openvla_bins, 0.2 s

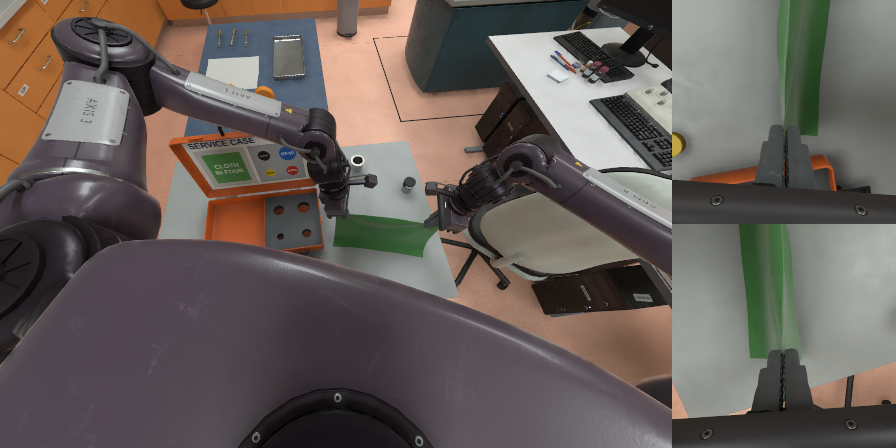R 265 -1 637, -20 38 90, 13 -90 41, 2. L 26 -31 651, 21 43 88, -13 90 -41, 2. Base. Head 18 65. Camera 1498, 0 -42 -91

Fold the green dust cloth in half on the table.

135 129 113 127 142 158 0 142 101 126 128 141 159 5 128 128 128 128 128
